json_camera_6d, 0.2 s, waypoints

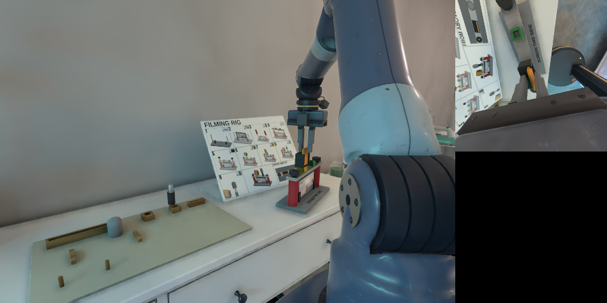R 248 -10 805, 1 98 21, 80 12 -59, 18. Base. Camera 1263, -1 -98 -21
{"arm": {"position": [0.248, -0.010, 0.805], "rotation": [0.600, -0.176, 0.780, 0.800, 0.121, -0.588], "gripper": 0.018}, "base": [0.000, 0.000, 0.000]}

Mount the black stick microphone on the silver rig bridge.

{"arm": {"position": [0.248, -0.010, 0.805], "rotation": [0.609, -0.179, 0.773, 0.793, 0.125, -0.596], "gripper": 0.018}, "base": [0.000, 0.000, 0.000]}
